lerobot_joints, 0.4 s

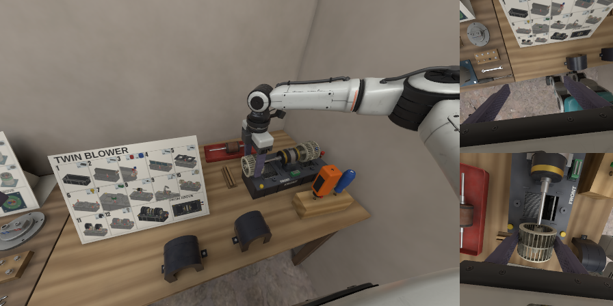R joints 102 36 -110 87 100 -78 134, 519 -203 140, 0 0 -100, -100 -7 0, 79. L joints 149 66 -113 112 -56 110 -132, 330 320 387, 0 0 -100, 0 -100 0, 128. Torso joints 407. Base. Camera 151 -21 563, 72 -19 -67, -25 -97 0
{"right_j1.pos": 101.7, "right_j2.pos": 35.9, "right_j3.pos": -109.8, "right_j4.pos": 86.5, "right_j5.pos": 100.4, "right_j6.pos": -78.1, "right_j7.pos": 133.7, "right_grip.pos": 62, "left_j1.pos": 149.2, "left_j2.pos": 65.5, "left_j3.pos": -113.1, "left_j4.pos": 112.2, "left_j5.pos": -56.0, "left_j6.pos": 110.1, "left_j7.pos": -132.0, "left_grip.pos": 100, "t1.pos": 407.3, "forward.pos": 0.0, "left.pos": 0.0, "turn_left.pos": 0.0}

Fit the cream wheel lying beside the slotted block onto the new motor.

{"right_j1.pos": 101.9, "right_j2.pos": 36.5, "right_j3.pos": -109.8, "right_j4.pos": 86.6, "right_j5.pos": 100.4, "right_j6.pos": -78.3, "right_j7.pos": 133.0, "right_grip.pos": 54, "left_j1.pos": 149.2, "left_j2.pos": 65.5, "left_j3.pos": -113.1, "left_j4.pos": 112.2, "left_j5.pos": -56.0, "left_j6.pos": 110.1, "left_j7.pos": -132.0, "left_grip.pos": 100, "t1.pos": 407.3, "forward.pos": -0.1, "left.pos": 0.0, "turn_left.pos": 0.0}
